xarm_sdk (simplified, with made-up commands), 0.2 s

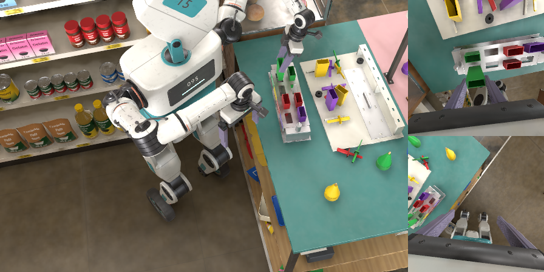R 373 14 367, 0 0 -100, 0 -100 0, 128. L 156 444 159, -14 -22 -97, 83 -56 0, 51. Base. Camera 964 -540 1728, -42 29 -86, 64 76 -6
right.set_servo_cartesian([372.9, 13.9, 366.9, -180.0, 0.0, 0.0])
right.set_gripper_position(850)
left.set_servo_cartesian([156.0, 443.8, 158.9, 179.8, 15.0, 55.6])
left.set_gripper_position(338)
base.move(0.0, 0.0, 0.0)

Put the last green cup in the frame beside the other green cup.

right.set_servo_cartesian([372.9, 14.0, 366.9, -180.0, 0.0, 0.0])
left.set_servo_cartesian([156.0, 443.9, 157.6, 179.8, 15.0, 55.6])
left.set_gripper_position(309)
